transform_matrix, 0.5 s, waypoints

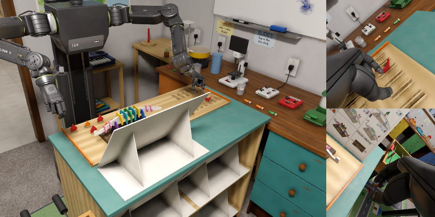R 518 -312 177, 0 0 -100, 100 1 0, 19, tips 13 24 105, 20 55 105, 5 55 105, -9 34 55, -19 34 49. L 580 389 93, 16 -2 -99, -16 -99 -1, 20, tips 12 -17 104, 12 -62 105, 5 -36 62, -9 -34 55, -18 -32 50. Base. Camera 1406 -574 721, -65 57 -51, 64 77 4
right matrix: -0.005 1.000 -0.002 0.518 1.000 0.005 -0.001 -0.312 -0.001 -0.002 -1.000 0.177; gripper: 0.019; thumb: 0.013 0.024 0.105; index: 0.020 0.055 0.105; middle: 0.005 0.055 0.105; ring: -0.009 0.034 0.055; little: -0.019 0.034 0.049
left matrix: 0.974 -0.162 0.158 0.580 -0.161 -0.987 -0.018 0.389 0.159 -0.008 -0.987 0.093; gripper: 0.020; thumb: 0.012 -0.017 0.104; index: 0.012 -0.062 0.105; middle: 0.005 -0.036 0.062; ring: -0.009 -0.034 0.055; little: -0.018 -0.032 0.050
base: 0.000 0.000 0.000

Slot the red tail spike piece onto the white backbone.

right matrix: -0.005 1.000 -0.003 0.519 1.000 0.005 -0.002 -0.312 -0.002 -0.003 -1.000 0.177; little: -0.018 0.034 0.049
left matrix: 0.985 0.008 0.174 0.579 0.008 -1.000 0.005 0.458 0.174 -0.004 -0.985 0.063; gripper: 0.019; index: 0.012 -0.063 0.105; little: -0.017 -0.032 0.049
